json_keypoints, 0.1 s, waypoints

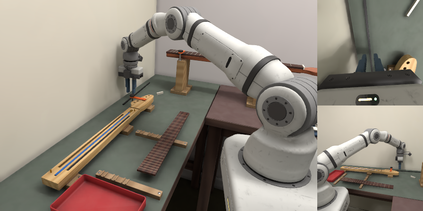R 572 -520 864, 0 0 -100, -98 18 0, 20. Camera 281 487 1283, 13 -89 -43, -99 -16 4
{"arm": {"points": [572.5, -519.9, 983.8, 592.1, -523.3, 863.8, 552.8, -515.9, 863.8]}}

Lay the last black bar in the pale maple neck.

{"arm": {"points": [573.4, -519.3, 968.4, 593.1, -522.7, 848.4, 553.7, -515.7, 848.4]}}
